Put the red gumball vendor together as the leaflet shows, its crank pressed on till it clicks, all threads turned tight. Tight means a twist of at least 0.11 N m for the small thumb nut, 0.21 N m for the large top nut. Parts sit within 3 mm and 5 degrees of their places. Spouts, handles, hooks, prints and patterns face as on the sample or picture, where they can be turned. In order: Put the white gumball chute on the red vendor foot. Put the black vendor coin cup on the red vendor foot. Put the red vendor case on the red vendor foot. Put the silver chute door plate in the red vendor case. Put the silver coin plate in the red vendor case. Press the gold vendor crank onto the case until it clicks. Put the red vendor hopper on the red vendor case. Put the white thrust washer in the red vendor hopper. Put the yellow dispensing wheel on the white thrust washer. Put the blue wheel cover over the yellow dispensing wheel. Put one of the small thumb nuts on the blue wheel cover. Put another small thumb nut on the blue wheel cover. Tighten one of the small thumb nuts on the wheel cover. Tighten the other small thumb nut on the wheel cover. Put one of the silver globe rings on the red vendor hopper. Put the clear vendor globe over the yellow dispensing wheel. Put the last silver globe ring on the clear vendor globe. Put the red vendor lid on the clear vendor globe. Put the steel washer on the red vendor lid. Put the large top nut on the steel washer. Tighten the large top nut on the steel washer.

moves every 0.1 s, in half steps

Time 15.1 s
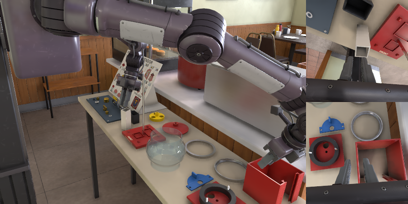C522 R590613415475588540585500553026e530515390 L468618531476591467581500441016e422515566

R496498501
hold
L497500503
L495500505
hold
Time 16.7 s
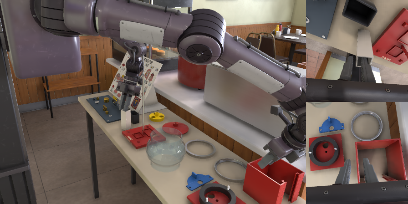C522 R590613415475588540585500553026e530515390 L468625532476591467581500441016e424519564

hold
hold
hold
hold
hold
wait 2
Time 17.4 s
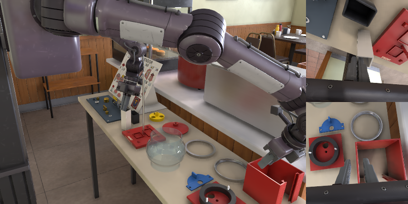C522 R590613415475588540585500553026e530515390 L468625532476591467581500441002e424519564

L498482499500494500500
L500466498500484500500
L502456491500470498500
L503454481500460498500
L506460467500454500500
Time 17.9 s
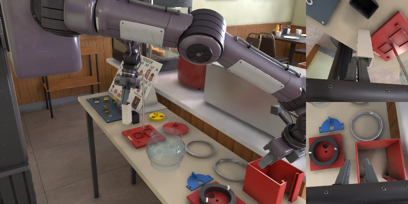C522 R590613415475588540585500553026e530515390 L469615529486592463593500464002e416516567

L512470458498452500500
L515478453498452500500
L517482452500452500500
L514486451500452500500
L516488450500452500500
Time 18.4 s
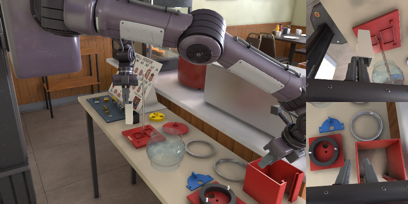C522 R590613415475588540585500553026e530516390 L474610515504592460600500509002e407518569

L519494452500452498500
L524502455498452499500e503514497
L528514464498454500500
L528522474500458500500
L527526483500470500500
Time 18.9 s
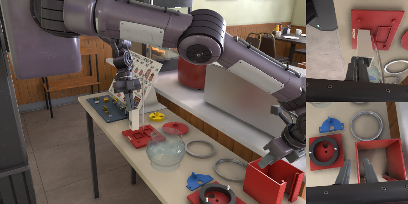C522 R590613415475588540585500553026e530516390 L481614505520591465587500549002e408523568

L520526489500486500500
L509516496
hold
L498498500500500498500
hold
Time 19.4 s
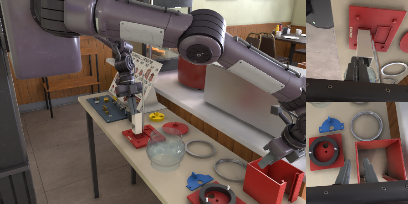C522 R590613415475588540585500553026e530515390 L484617504521591465585500553002e410526566

hold
L501502498
L507506496
L505508497
L500510500
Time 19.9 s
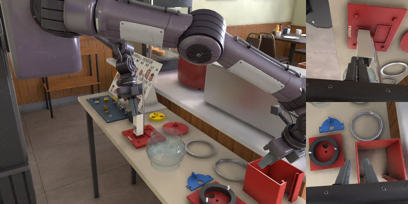C522 R590613415475588540585500553026e530516390 L485618503521591465585500553002e412527566

L496510501
L496510501
L498510500
L498510500
hold
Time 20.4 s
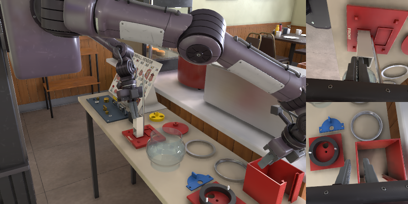C522 R590613415475588540585500553026e530515390 L485621504521591465585500553002e412529565

hold
hold
L498500500500500500510
L498500500500500500508
hold
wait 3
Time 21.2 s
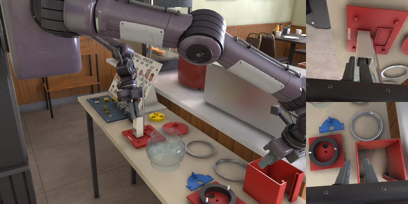C522 R590613415475588540585500553026e530516390 L485621504521591466585500553009e412529565

hold
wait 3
L493482506
L487462516
L483448531
L478446545500498500539
